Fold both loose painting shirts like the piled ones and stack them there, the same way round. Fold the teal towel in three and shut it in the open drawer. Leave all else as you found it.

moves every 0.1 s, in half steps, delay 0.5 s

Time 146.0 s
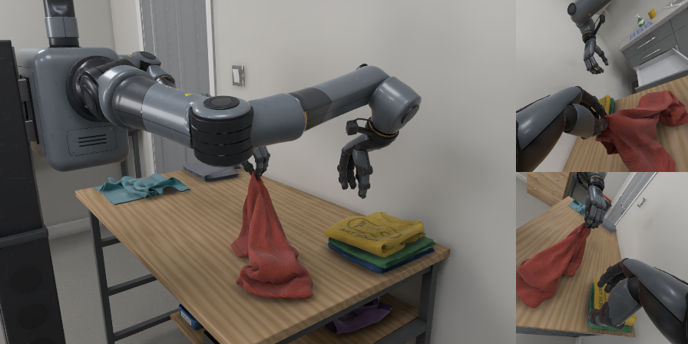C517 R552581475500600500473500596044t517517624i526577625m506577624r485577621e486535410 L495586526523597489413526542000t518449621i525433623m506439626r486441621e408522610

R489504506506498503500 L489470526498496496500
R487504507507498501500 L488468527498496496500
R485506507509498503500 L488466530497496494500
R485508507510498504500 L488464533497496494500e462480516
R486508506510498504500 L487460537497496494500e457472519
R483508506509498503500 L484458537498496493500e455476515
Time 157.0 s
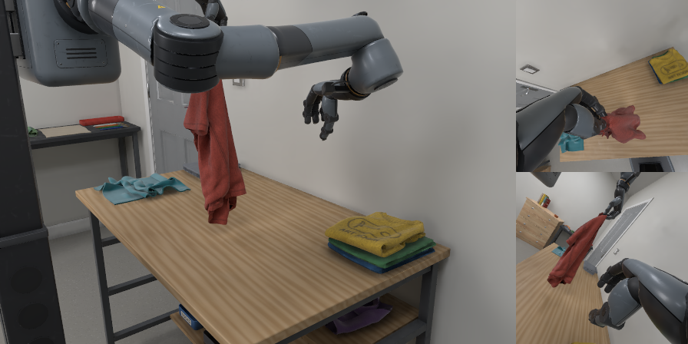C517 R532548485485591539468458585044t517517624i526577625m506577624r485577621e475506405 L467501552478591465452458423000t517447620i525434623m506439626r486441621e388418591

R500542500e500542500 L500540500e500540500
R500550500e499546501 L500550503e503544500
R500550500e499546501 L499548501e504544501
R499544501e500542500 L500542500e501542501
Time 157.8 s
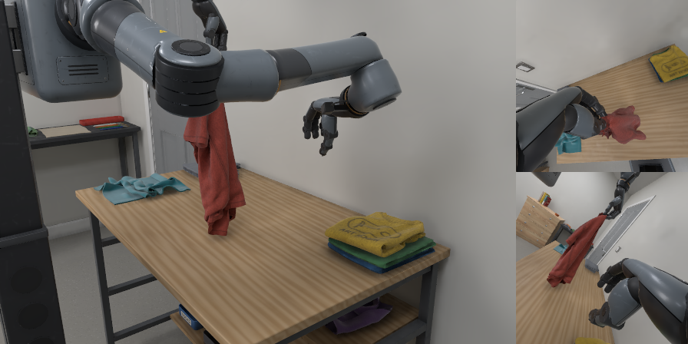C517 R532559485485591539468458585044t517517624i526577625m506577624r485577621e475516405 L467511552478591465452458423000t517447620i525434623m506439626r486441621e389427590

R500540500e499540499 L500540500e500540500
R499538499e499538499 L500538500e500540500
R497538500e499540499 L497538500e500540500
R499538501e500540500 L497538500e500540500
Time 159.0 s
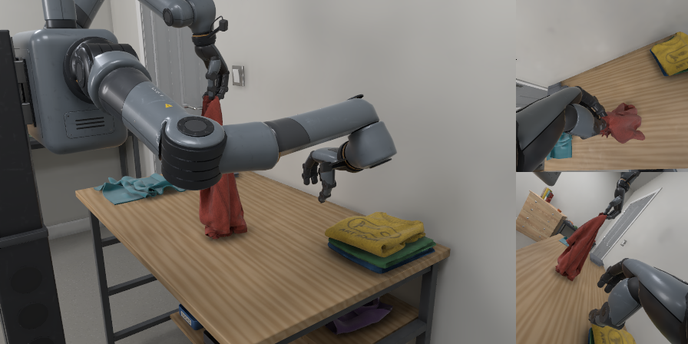C517 R532585485485591539468458585044t517517624i526577625m506577624r485577621e475543405 L467538552478591465452458423000t517447620i525434623m506439626r486441621e389454591

hold
L500500500
hold
hold
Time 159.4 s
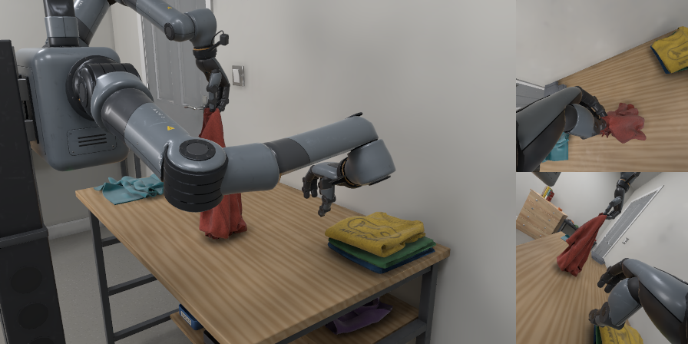C517 R532594485485591539468458585044t517517624i526577625m506577624r485577621e475551405 L467546552478591465452458423000t517447620i525434623m506439626r486441621e389462591

L500502500
hold
R499498501 L504504504
R499496501 L516508512503500497500
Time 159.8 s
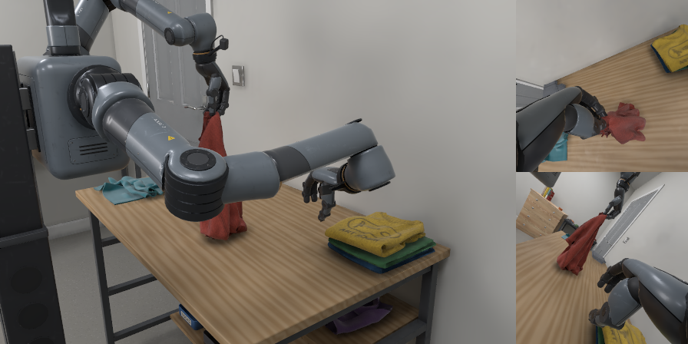C517 R532596485485591539468458585044t517517624i526577625m506577624r485577621e475554405 L467548552478591465452458423000t517447620i525434623m506439626r486441621e388465590

R500494503499500499500 L526514519506502497500
R502494504 L530518521507502496500
R502492504496502499500 L533520520507502496500
R500492503 L535520525506502494500
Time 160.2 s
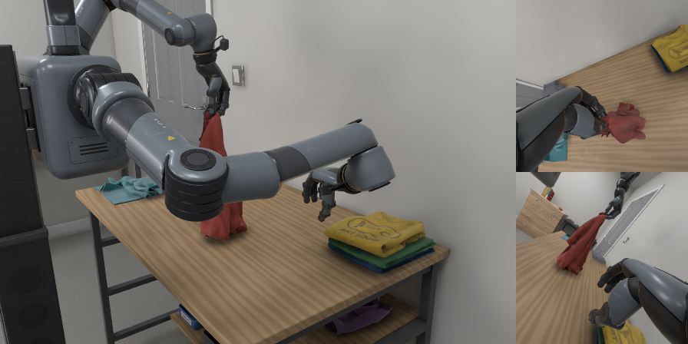C517 R532596485485591539468458585044t517517624i526577625m506577624r485577621e475554405 L467548552478591465452458423000t517447620i525434623m506439626r486441621e388465590

R500492503496500499500 L536522526507502493500
R502490504 L536526526508502494500e527508492
R502490507499502499500 L540530527510502493500e529508489
R502490504496502499500 L540532527510504493500e530512492
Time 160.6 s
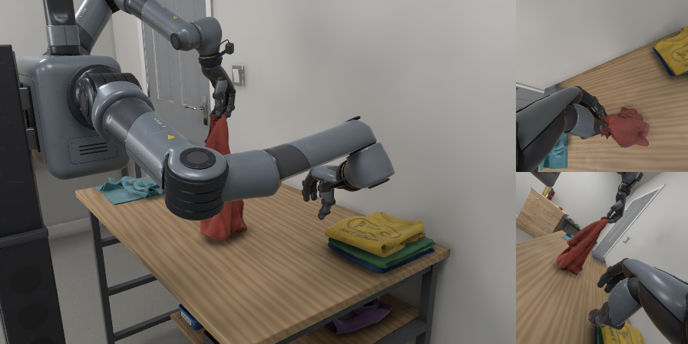C517 R532595486485591539468458585044t517517624i526577625m506577624r485577621e475553405 L472551556479592468450462422000t517447620i525434623m506439626r486441621e392467590

R502490504496502499500 L540534527510504493500
R500488506496502499500 L542536529510502493500
R500488506496502499500 L540540527508502491500
R502488507496502499500 L539542529510504490500
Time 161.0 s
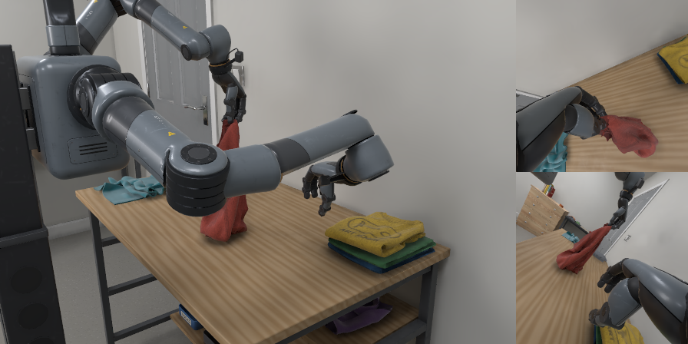C517 R533593486486592536468461586044t517517624i526577625m506577624r485577621e476552405 L479555561482594473448467421000t517447620i525434623m506439626r486441621e397469590

R502488507496502499500 L540544527508506491500
R500486506496500499500 L539548526507506493500e534526494
R502486504496500499500 L537552527506504494500
R502488504496502499500 L536554526506504494500
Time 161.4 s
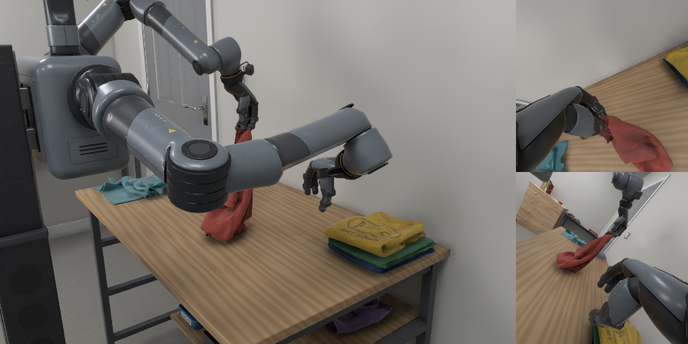C517 R533591487488593534469464588044t517517624i526577625m506577624r485577621e476550404 L489564568486597481445476420000t517447620i525434623m506439626r486441621e404473588

R502488507496502499500 L535558525506506494500
R502488507496502499500 L534560522506506494500
R500488506494502497500 L533562523506506494500e532542495
R500486506 L533562523505506491500e531544494
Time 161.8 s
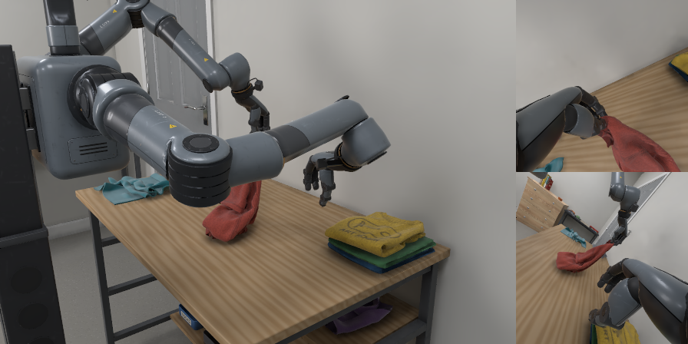C517 R533588489489595531469467589044t517517624i526577625m506577624r485577621e477548404 L498573575490599488440484421000t517447620i525434623m506439626r486441621e411478588

R502486504496500499500 L533562523505506491500
R502488504496502499500 L532560522506506494500e523564511
R502488507496502499500 L530560521506506494500e519570515
R502488507496502499500 L530558521504504493500e516566510
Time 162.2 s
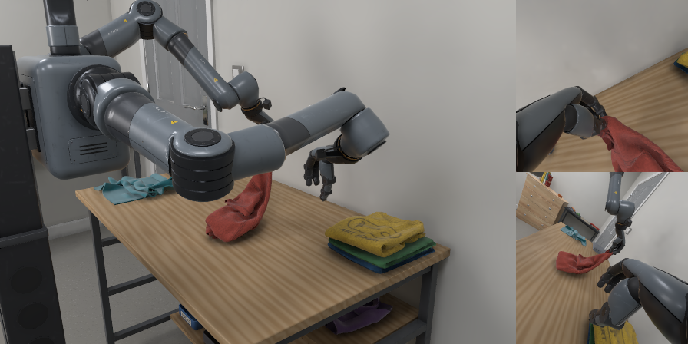C517 R534585490490595528470470591044t517517624i526577625m506577624r485577621e478546404 L505584580493599492437489423000t517447620i525434623m506439626r486441621e419487588

R500488506496502499500 L530554521504504493500e512570511
R502488504497500497500 L529552519506506494500e507570510
R502490504497500497500 L526552519504506496500e510560498
R502490504496502499500 L526550519503506494500e513552490
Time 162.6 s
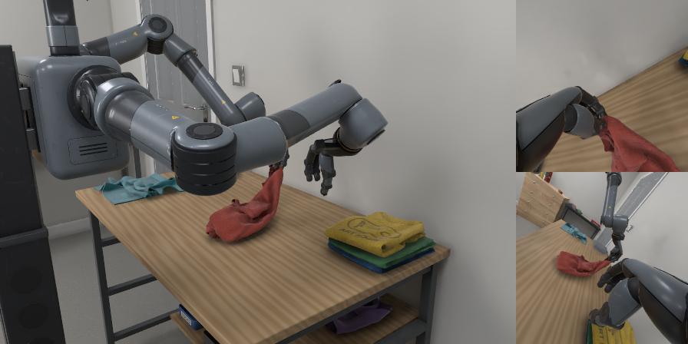C517 R534583490492597525471474592044t517517624i526577625m506577624r485577621e479543404 L512598586496600496433495426000t517447620i525434623m506439626r486441621e425498588

R502490504 L526546516503504494500e511554491
R499490504497502500500 L523542514503504494500e504560496
R499492504496500499500 L522540515503504494500e500562497
R500492503 L520538517504504496500e500552489
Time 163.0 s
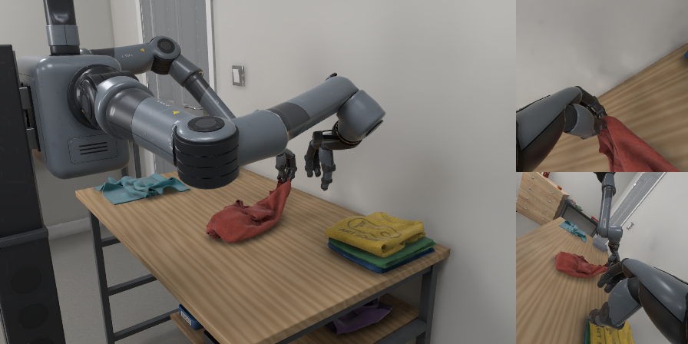C517 R535580492494597522471477593044t517517624i526577625m506577624r485577621e480541405 L520611591500600501430501429000t517447620i525434623m506438626r486441621e428513590

R502492504497502500500 L517536514504504496500e505544483
R503492503 L517532511501504496500
R501496501499500499500 L512524508501502496500
L506510506
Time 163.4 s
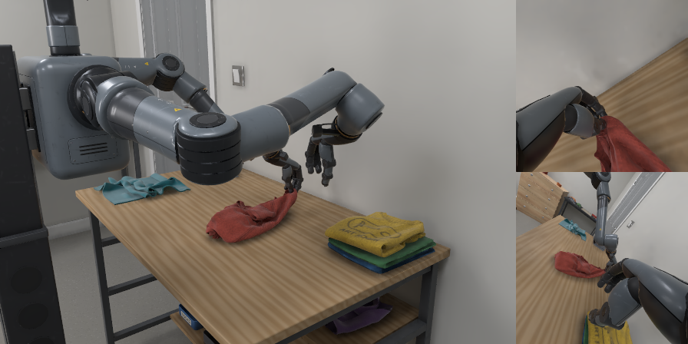C517 R535578493494598519472480594044t517517624i526577625m506577624r485577621e481540405 L525622595503600503427504431000t517447620i525434623m506438626r486441621e430525588

R497498500
L500500500
hold
hold
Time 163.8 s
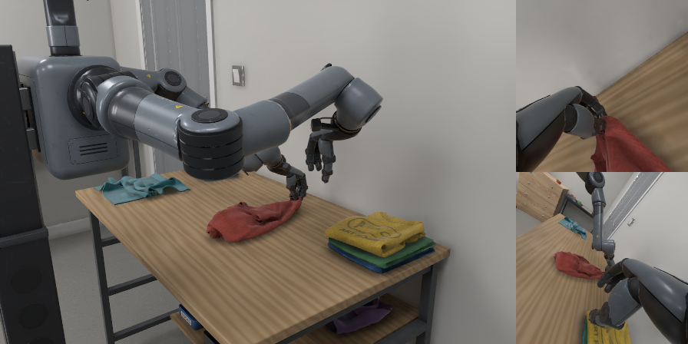C517 R535576494495598517473482595044t517517624i526577625m506577624r485577621e482539406 L529630598505600505425507434000t517447620i525434623m506438626r486441621e431536585

hold
R500504508t500497500i500503500m500503500r500503500 Lt506472482i499515495m500517492r500499500
R500506517499500499500 L500498503t503490493i500507498m500507495r499493500
R502508521 Lt500521503i501494501m500491498r499490500
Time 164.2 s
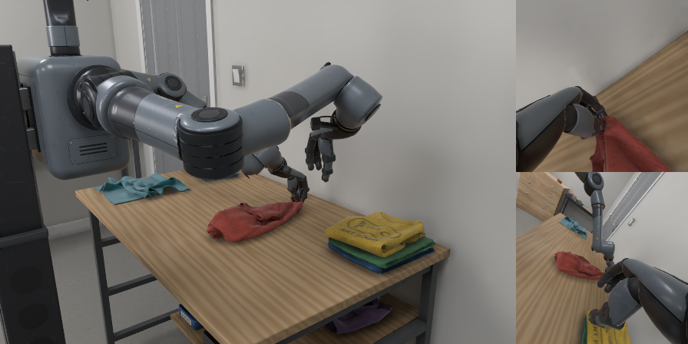C517 R535576494495598517472483595044t517517624i526577625m506577624r485577621e482538406 L530631599506600506425509434000t517447620i525434623m506438626r486441621e431538584

R503508523497500500500 L500498503t500535503i501487501m500483498r499486500
R502508524 Lt500541503i501485501m500482499r499489500
R501508525499500499500 L500498503t500524501i501491501m500489500r499489500
R501510525499502499500 Lt500509500i500497500
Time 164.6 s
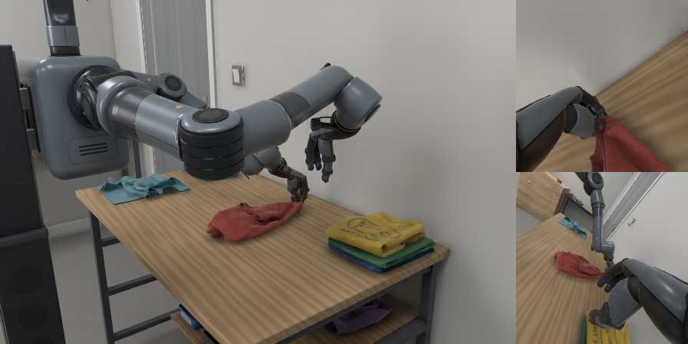C517 R535576495496598517472483595047t517515624i526578625m506579625r485579621e482539406 L530631598507600506425509434000t517447620i525434623m506438626r486440621e431538584

R502510527499502499500 L500494503500502500500
R502512530499500499500e515506519 L497480503499506501500r500499500
R502514530497500497500e515504519 L494464506499512501500
R501514531 L493454507497516503500
